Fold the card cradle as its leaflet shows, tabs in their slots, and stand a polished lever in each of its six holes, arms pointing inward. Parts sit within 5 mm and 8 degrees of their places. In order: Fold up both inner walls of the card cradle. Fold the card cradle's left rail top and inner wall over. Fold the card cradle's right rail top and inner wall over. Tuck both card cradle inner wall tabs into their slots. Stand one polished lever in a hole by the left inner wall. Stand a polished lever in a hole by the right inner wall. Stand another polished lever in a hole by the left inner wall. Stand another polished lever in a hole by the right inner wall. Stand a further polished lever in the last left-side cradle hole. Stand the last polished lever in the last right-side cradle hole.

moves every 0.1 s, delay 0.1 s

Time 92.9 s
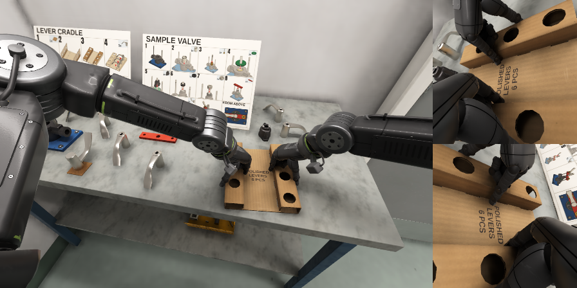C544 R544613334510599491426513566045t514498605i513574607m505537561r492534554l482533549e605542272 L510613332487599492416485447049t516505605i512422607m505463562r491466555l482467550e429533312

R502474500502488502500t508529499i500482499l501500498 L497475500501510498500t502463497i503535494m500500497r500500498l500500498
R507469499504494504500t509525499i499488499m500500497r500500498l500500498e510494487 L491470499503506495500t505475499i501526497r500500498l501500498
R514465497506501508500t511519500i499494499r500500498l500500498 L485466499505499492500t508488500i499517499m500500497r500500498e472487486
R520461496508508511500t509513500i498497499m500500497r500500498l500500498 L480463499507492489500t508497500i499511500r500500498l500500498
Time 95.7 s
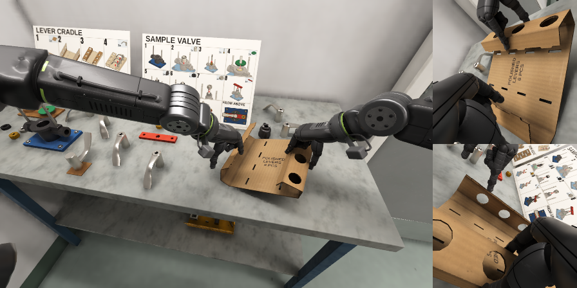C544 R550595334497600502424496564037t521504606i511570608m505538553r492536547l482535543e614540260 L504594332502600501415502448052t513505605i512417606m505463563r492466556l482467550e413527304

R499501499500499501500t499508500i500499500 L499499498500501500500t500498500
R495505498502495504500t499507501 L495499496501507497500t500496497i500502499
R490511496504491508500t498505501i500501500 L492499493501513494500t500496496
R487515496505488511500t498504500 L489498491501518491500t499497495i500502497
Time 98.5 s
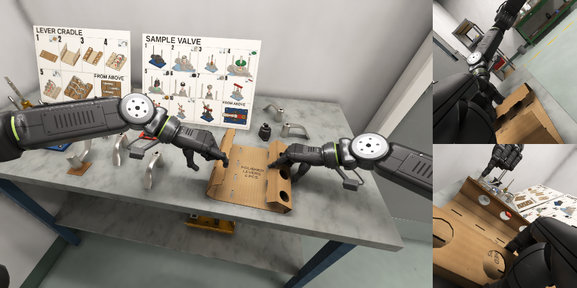C544 R542609333461592509417460539037t520505606i511571608m505538553r492536547l482535543e615566259 L494592323537593493409537518042t512498599i512423600m505464562r492467556l482467550e393555296

R506498498t500498500i500505499e501497499
R506499497t500497500i499503499
R506499497t500497500i499504499
R506499497t500497500
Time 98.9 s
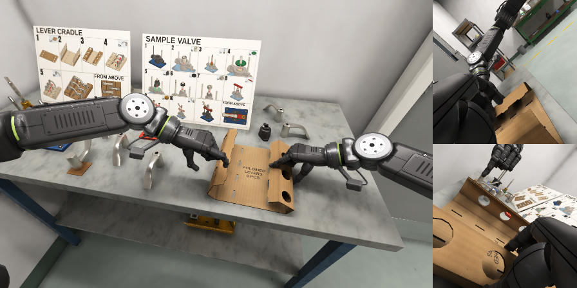C544 R543609332461591509417460539041t520502606i511575607m505538553r492536547l482535543e616565258 L494592323537593493409537518042t512498599i512423600m505464562r492467556l482467550e393555296

R507499498i500504499
R506499498
Ri500503499
R502499499
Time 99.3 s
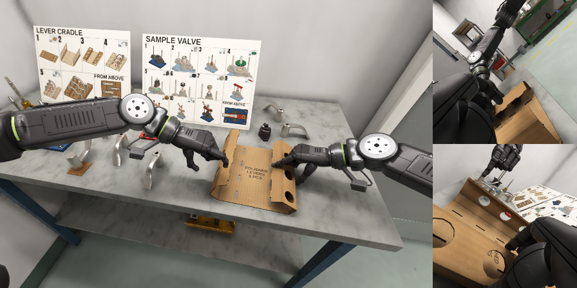C544 R545609332461592509417460539046t520499606i510577607m505538553r492536547l482535543e616565256 L494593323537593493409537518042t512498599i512423600m505464562r492467556l482467550e393555296

hold
hold
hold
hold
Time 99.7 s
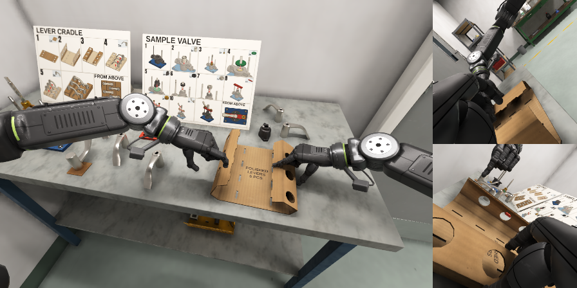C544 R546609332461592509417460539046t520499606i511578607m505538553r492536547l482535543e617565256 L494593323537593493409537518042t512498599i512423600m505464562r492467556l482467550e393555296

hold
Ri499503499
hold
hold
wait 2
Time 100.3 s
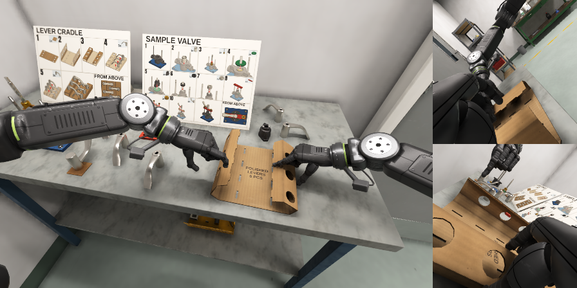C544 R546609332461592509417460539046t520499606i510578606m505538553r492536547l482535543e617565256 L494593323537593493409537518042t512498599i512423600m505464562r492467556l482467550e393555296

hold
hold
hold
hold
hold
hold
hold
Ri500502499
hold
hold
Ri500501499
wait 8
R502496498
R504492498
R505489498
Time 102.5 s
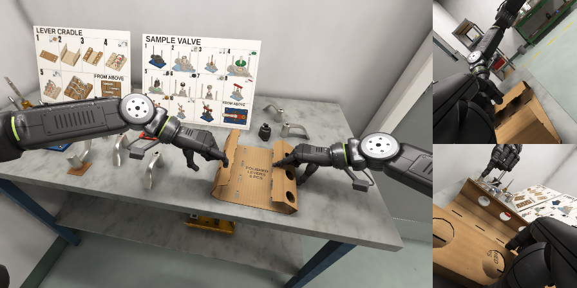C544 R546608332461592509417460539046t520499606i510578607m505538553r492536547l482535543e617565256 L494593323537593493409537518042t512498599i512423600m505464562r492467556l482467550e393555296

R506488497
R506486497
R507484497i500502499
R507482494500499500500i500503499
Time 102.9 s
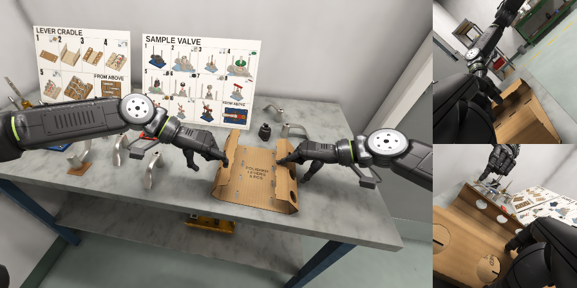C544 R548605331461592509417460539046t520499606i510577607m505538553r492536547l482535543e617563255 L494593323537593493409537518042t512498599i512423600m505464562r492467556l482467550e393555296

R506480490501496499500
R503480484503493498500
R499480478504490497500t500499500i500503500e505490491
R497481474505488497500t497494499i501507499m500499504r500499504l500500502e505489491
